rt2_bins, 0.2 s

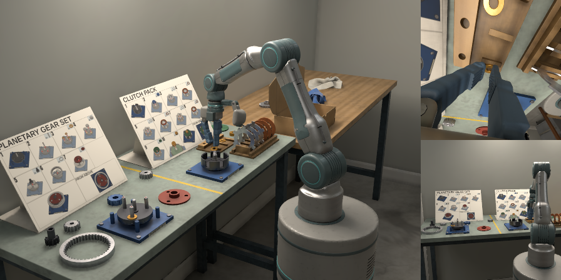R 533 -154 40, -4 14 -99, -100 5 5, 13. Base. Camera -450 1593 838, 46 -81 -36, -87 -49 -2

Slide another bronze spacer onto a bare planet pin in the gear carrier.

0 124 131 136 120 135 128 163 128 128 128
